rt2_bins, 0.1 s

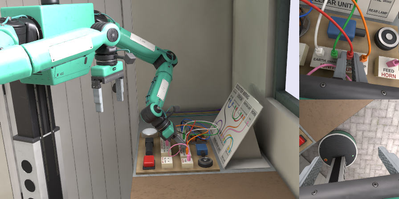R 456 -245 376, 0 0 -100, 1 -100 0, 110. L 521 215 52, 60 29 -75, 43 -90 0, 11. Base. Camera 1026 -1109 671, -43 86 -27, 90 43 -5

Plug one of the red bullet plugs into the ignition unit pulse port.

0 128 128 128 128 128 128 0 128 128 126 128 128 128 255 128 128 128
